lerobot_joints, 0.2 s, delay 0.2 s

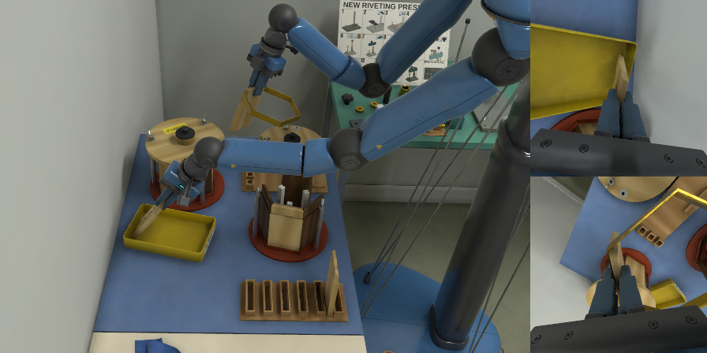R joints -9 25 105 0 -114 -44, 590 -135 272, 28 4 -96, -77 60 -20, 10. L joints 0 39 49 5 -54 -98, 776 205 125, 56 -6 -83, 82 -9 56, 7. Torso joints 738. Base. Camera 448 1275 1149, 5 -76 -64, -99 -11 5
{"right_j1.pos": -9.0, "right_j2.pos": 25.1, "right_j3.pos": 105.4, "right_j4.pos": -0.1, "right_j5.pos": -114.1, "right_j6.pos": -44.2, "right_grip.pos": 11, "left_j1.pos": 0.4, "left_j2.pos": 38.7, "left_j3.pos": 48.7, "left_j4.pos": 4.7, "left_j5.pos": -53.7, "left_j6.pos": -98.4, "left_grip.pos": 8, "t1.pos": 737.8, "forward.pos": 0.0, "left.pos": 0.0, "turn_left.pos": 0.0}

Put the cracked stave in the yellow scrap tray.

{"right_j1.pos": -8.9, "right_j2.pos": 25.2, "right_j3.pos": 105.3, "right_j4.pos": 0.1, "right_j5.pos": -114.3, "right_j6.pos": -44.1, "right_grip.pos": 0, "left_j1.pos": 0.3, "left_j2.pos": 38.4, "left_j3.pos": 48.8, "left_j4.pos": 4.7, "left_j5.pos": -53.0, "left_j6.pos": -97.9, "left_grip.pos": 27, "t1.pos": 737.9, "forward.pos": -0.1, "left.pos": 0.1, "turn_left.pos": 0.0}
